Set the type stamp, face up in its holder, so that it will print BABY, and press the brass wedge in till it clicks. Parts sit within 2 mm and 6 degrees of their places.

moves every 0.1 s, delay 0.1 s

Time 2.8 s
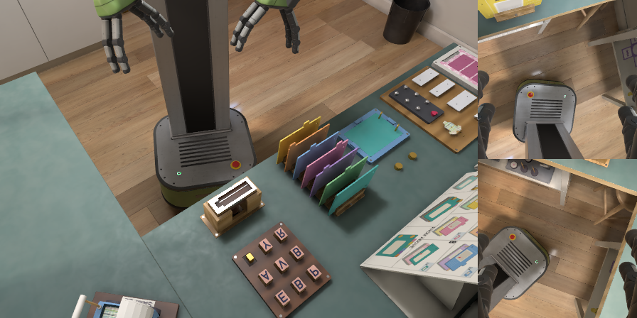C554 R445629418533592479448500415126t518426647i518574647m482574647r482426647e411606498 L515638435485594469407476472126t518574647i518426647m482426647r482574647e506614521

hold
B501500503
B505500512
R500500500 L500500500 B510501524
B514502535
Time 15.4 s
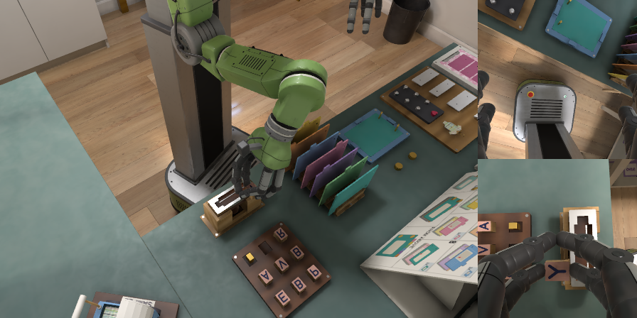C554 R503667352464588470439502580000t518493646i518506646m482519647r482480647e474627426 L580639462511594467453476415126t518574647i518426647m482426647r482574647e514614517

R495515512
R498514504
R499509500
R499503500
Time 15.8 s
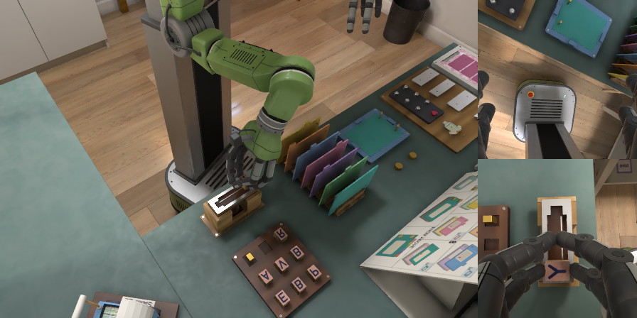C554 R500672359463588470440501580000t518493646i518506646m482519647r482480647e469627431 L580639462511594467453476415126t518574647i518426647m482426647r482574647e514614517

hold
hold
hold
hold
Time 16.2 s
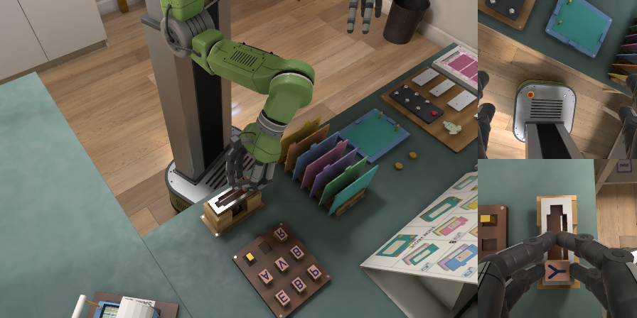C554 R500673359463588471440501580000t518493646i518506646m482519647r482480647e469627431 L580639462511594467453476415126t518574647i518426647m482426647r482574647e514614517

R500499501
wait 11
R499500501
R499502501
R499504500500500499500
R500504500
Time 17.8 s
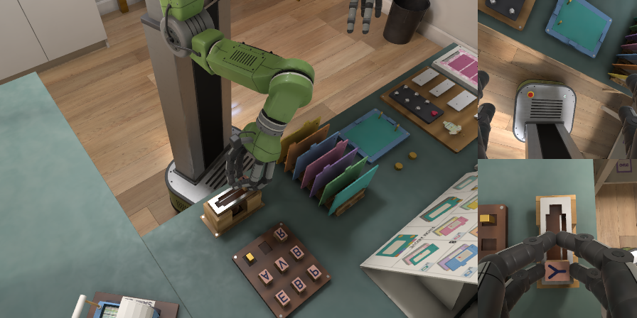C554 R500673359463588471440501580000t518493646i518506646m482519647r482480647e469627431 L580639462511594467453476415126t518574647i518426647m482426647r482574647e514614517

R500504500
R500504501
R500504501
R501504501
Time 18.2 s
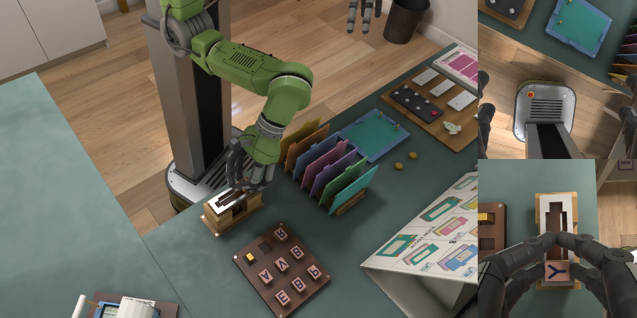C554 R500675359464588471440502580000t518493646i518506646m482519647r482480647e469627432 L580639462511594467453476415126t518574647i518426647m482426647r482574647e514614517

R501503501
hold
hold
hold
hold
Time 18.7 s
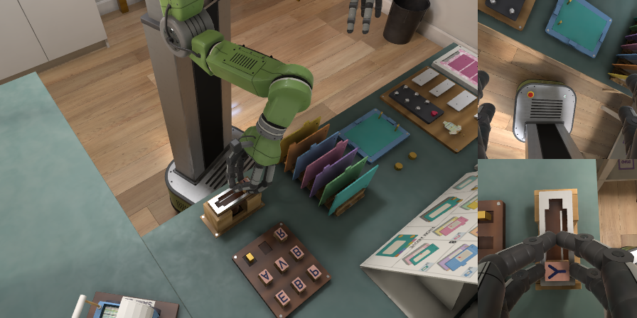C554 R500676359464588471440502580000t518493646i518506646m482519647r482480647e469627432 L580639462511594467453476415126t518574647i518426647m482426647r482574647e514614517

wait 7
Rm500495498r500505498
Rt500496500i500503500m500498499r500502499
Rt500488501i500513501m500503500r500497500
Rt500483501i500519501m500506500r500495500
Rm500507500r500495500
Rt500492500
Rm500502500
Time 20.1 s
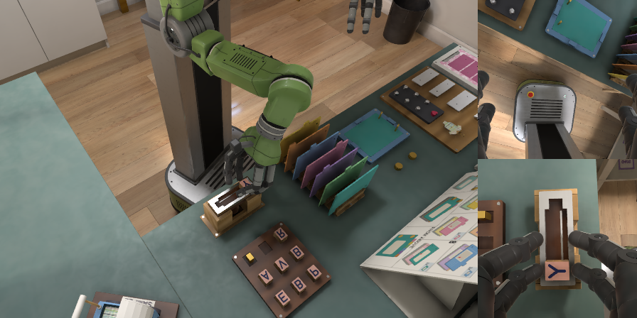C554 R500676359464588471440502580028t518477647i518521647m482523647r482476647e469627432 L580639462511594467453476415126t518574647i518426647m482426647r482574647e514614517

hold
hold
R499498501
R500495501
R500487500
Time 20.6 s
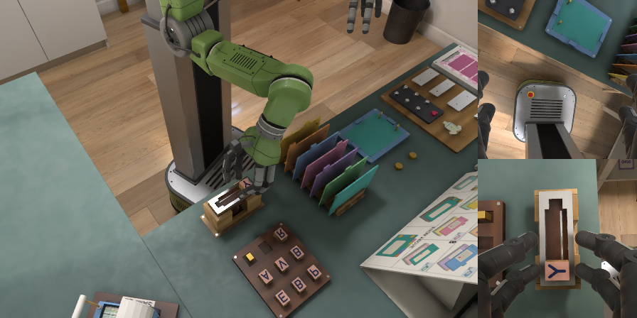C554 R500676359464588471440502580035t518474647i518525647m482526647r482474647e469627432 L580639462511594467453476415126t518574647i518426647m482426647r482574647e514614517

R503481496
R514484483
R525492469500500501500
R532499461
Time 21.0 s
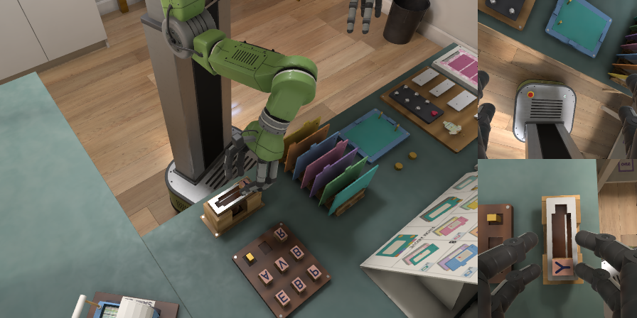C554 R503670357464588470440502580035t518474647i518525647m482525647r482474647e472627429 L580638462511594467453476415126t518574647i518426647m482426647r482574647e514614517

R533502459
R534503459
R533504460500499501500
R531508463
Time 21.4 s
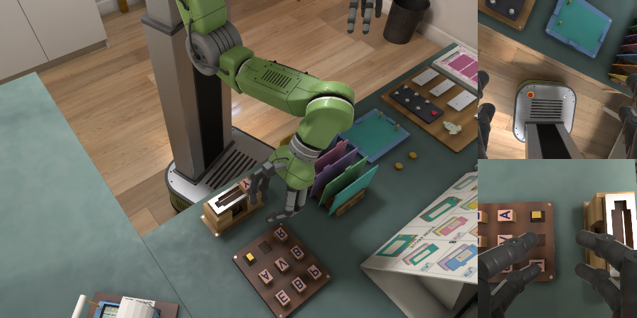C554 R516671340462588471440500580035t518474647i518525647m482525647r482474647e487625413 L580639462511594467453476415126t518574647i518426647m482426647r482574647e514614517

R527514467
R520523476
R512530486
R505530495
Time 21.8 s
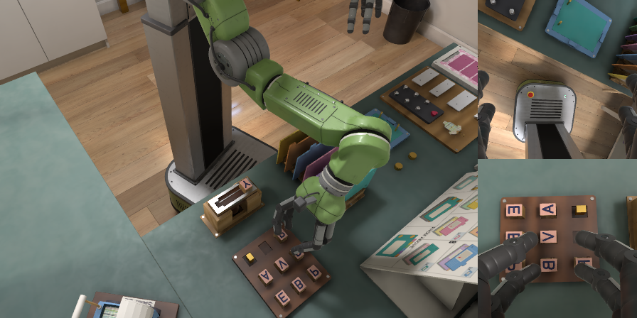C554 R528677326461588472440499580035t518474647i518525647m482525647r482474647e499620400 L580639462511594467453476415126t518574647i518426647m482426647r482574647e513614517

R501523499
R499512501
hold
hold
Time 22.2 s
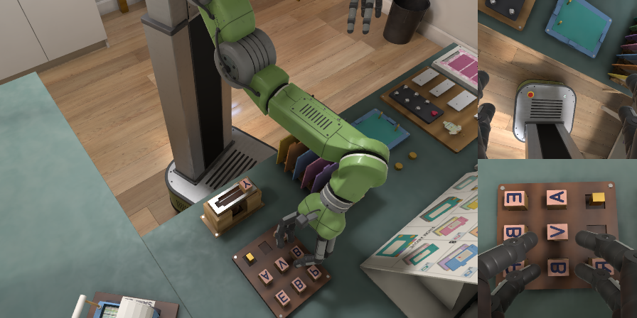C554 R530687324461588471439499579035t518474647i518525647m482525647r482474647e501619398 L580639462511594467453476415126t518574647i518426647m482426647r482574647e513614517

hold
R500505501t500501500r500501500
R500510501499501499500
R499512501
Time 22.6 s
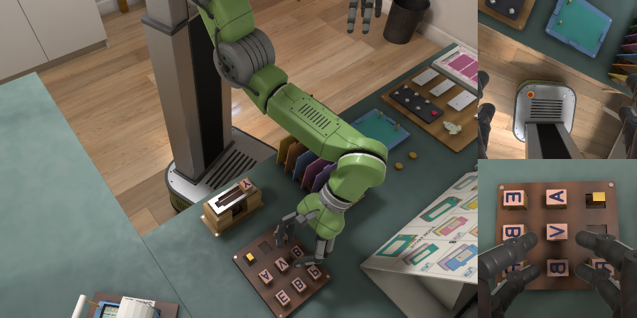C554 R530687325462588471439500579035t518474647i518525647m482525647r482474647e501619398 L580639462511594467453476415126t518574647i518426647m482426647r482574647e513614517

R499510501t500503500i500496500m500497500r500503500
R499507501t500505500i500494500m500495500r500505500
R500504501t500505500r500505500
Rt500505500i500494500m500495500r500505500
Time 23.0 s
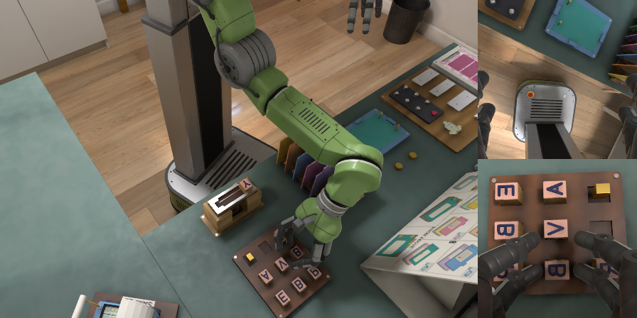C554 R529692325462588471440501580029t518478647i518523647m482523647r482477647e501619398 L580639462511594467453476415126t518574647i518426647m482426647r482574647e513614517

Rt500505500i500494500m500495500r500505500
Rt500505500i500494500m500495500r500505500
Rt500505500i500494500m500501500r500501500
Rt500505500i500494500m500501500
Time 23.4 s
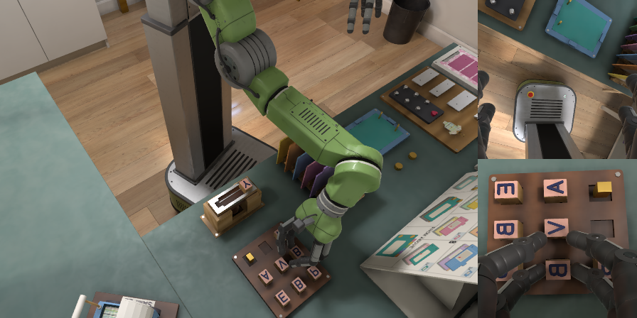C554 R530692325462588470440501580016t518484647i518516647m482520647r482481647e502619397 L580639462511594467453476415126t518574647i518426647m482426647r482574647e513614517

Rt500505500i500494499r500500499
Rt500505500i500494499
Rt500505500i500494500
Rt500505500
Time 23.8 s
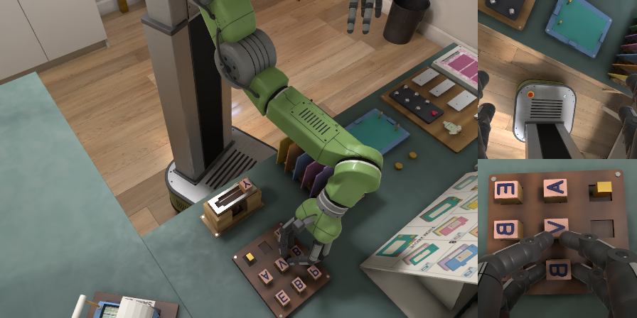C554 R530693325462588471440501580003t518490647i518509646m482521647r482480647e502619397 L580639462511594467453476415126t518574647i518426647m482426647r482574647e513614517

Rt500501499i500499499m500496499r500503499
Rt500504497i500494496m500490497r500509497
Rt500508495i500488493m500484494r500515495
Rt500510495i500486492m500482493r500517493
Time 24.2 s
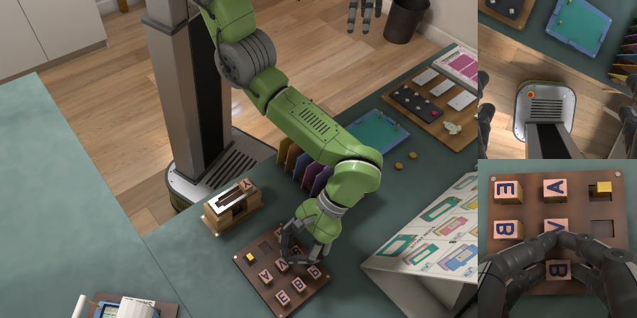C554 R530693325462588471440501580000t518493646i518506646m482520647r482481646e502619397 L580639462511594467453476415126t518574647i518426647m482426647r482574647e513614517

Rt500503499i500495498m500492498r500508498
Rt500501500i500499500m500495499r500505499
R499497501t500500499
R499489501t500501499
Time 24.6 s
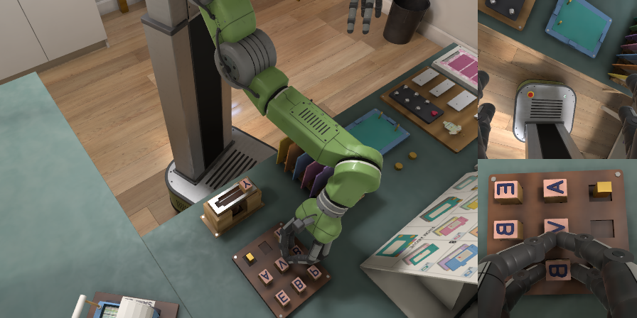C554 R530693325462588470440501580000t518493646i518506645m482519647r482481646e502619397 L580639462511594467453476415126t518574647i518426647m482426647r482574647e513614517

R500479501i500498499
R500466501
R497455502
R490452509t500502500i500497499
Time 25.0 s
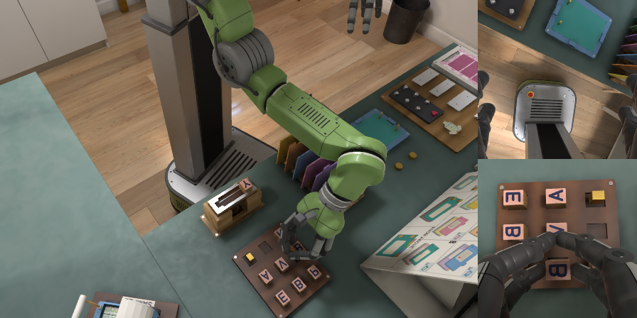C554 R530685325463588470440501580000t518492645i518506646m482520647r482481647e500619399 L580639462511594467453476415126t518574647i518426647m482426647r482574647e513614517

R480458518500500501500
R470473529
R462487535t500502499
R459496539
